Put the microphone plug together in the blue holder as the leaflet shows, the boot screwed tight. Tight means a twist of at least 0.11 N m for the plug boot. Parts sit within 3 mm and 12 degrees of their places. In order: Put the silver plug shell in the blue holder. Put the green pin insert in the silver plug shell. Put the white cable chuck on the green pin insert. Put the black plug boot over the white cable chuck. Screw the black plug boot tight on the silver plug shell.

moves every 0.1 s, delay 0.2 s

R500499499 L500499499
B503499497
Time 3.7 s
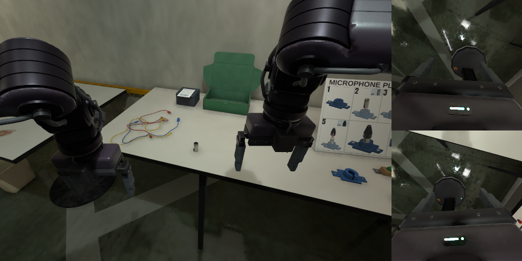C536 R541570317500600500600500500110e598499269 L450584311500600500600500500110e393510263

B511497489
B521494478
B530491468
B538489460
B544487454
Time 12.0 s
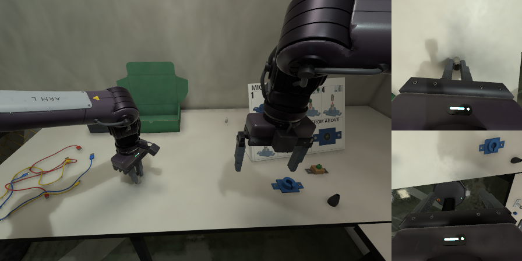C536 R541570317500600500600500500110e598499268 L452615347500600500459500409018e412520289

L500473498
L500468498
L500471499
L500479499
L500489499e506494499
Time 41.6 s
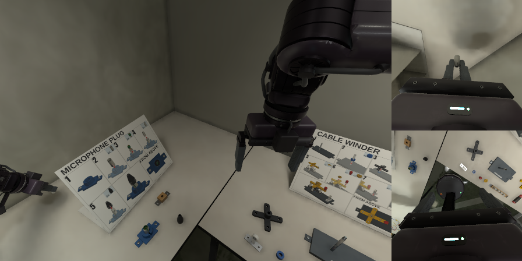C536 R541570317500600500600500500110e598499268 L354650361513587548403500526013e380555265

L504499483500493500500
L506498472500488500500
L508498463500483500500
L509499454500479500500
L510498450500478500500
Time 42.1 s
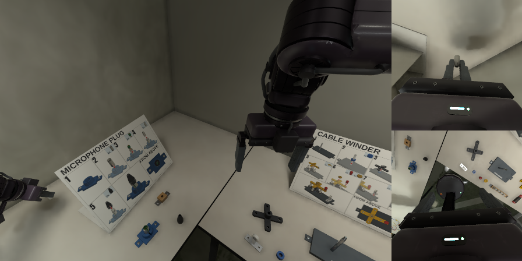C536 R541570317500600500600500500110e598499268 L357650350504587550400500508013e375553251

L511498449500477500500
L512499449500477500500
L514500449500477500500
L518500451499477500500
L528499459499480500500e504504476
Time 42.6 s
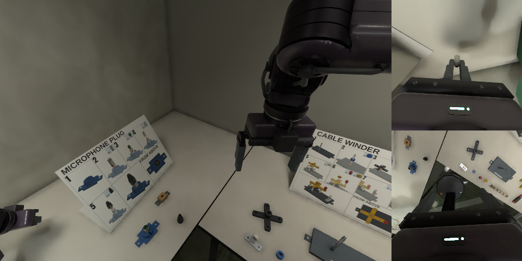C536 R541570317500600500600500500110e598499269 L362650322482586547406500465013e372554223

L538499470500484500500
L546498485500489500500
L550499498499494500500
L552499507
L552498511500500500500
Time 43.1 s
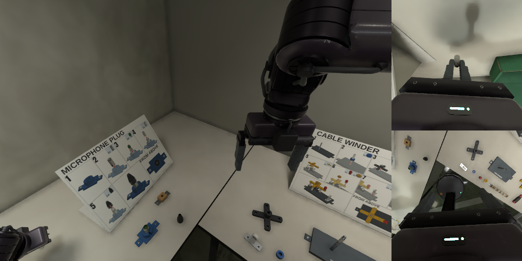C536 R541569318500600500600500500110e598499269 L383649310470587540419500441013e372554221

L551497512
L551497511500501500500e508495564
L552498511e515494571
L551497513e523496573
L551498512
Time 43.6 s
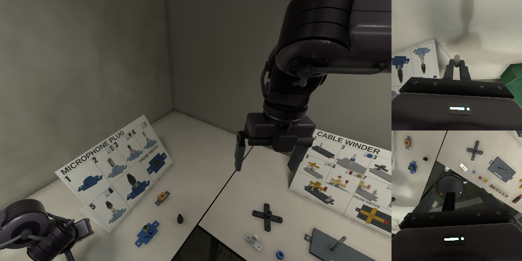C536 R541570317500600500600500500110e598499269 L411648317471587541419500442013e375552252

L551497512500501500500
L552498512
L552497512e551493556
L551497511e558482551
L546498511500501500500e556479540
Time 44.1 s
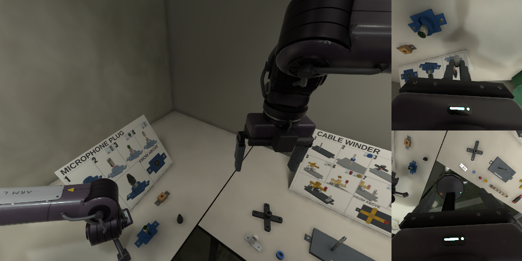C536 R541570317500600500600500500110e598499268 L439648324472587541418500443013e395552285

L535503507e543489526
L523508504
L511514501
L504514501
L500508500
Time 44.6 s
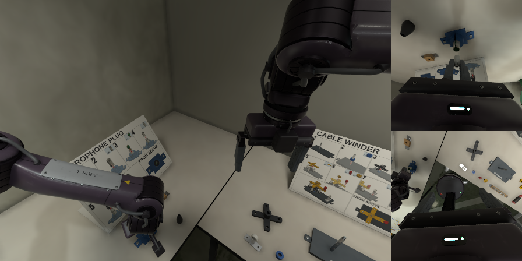C536 R540570317500600500600500500110e597499268 L455651328471587541418499443013e415548299

hold
hold
hold
hold
hold
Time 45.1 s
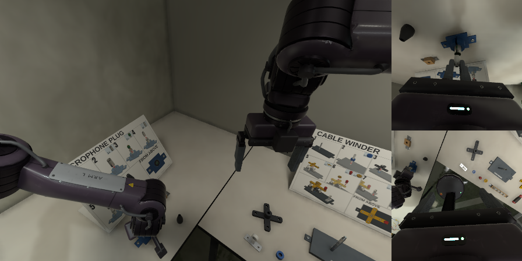C536 R540570317500600500600500500110e597499268 L456653328472587541417500444013e415550299

L499500499
hold
L499500499
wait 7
L501501498
L501503498
L501505499
